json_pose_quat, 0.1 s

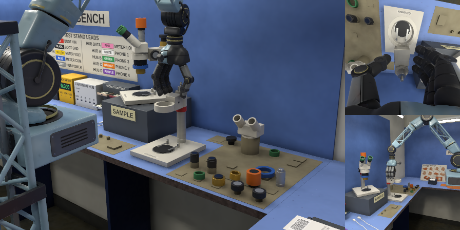R 709 22 241, 1 5 -100, 3 100 5, 59, tips 0 -43 176, 30 40 179, 0 40 178, -30 40 178. Base. Camera -526 -855 599, 78 56 -29, 58 -82 -2
{"arm": {"position": [0.709, 0.022, 0.241], "rotation": [0.002, 0.014, 1.000, 0.024], "gripper": 0.059, "thumb": [0.000, -0.043, 0.176], "index": [0.030, 0.040, 0.179], "middle": [0.000, 0.040, 0.178], "ring": [-0.030, 0.040, 0.178]}, "base": [0.000, 0.000, 0.000]}

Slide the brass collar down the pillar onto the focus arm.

{"arm": {"position": [0.709, 0.022, 0.283], "rotation": [0.002, 0.013, 1.000, 0.024], "thumb": [0.000, -0.042, 0.176]}}
